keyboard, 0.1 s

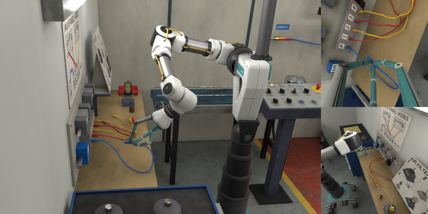R -82 673 1116, -67 74 8, 74 67 -9, 7, tips 0 -19 201, 5 -1 198, -6 -1 196. Base. Camera 1656, 2 41 91, 100 -4 0

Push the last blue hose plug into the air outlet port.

> a12 r3 s18 q2 z6
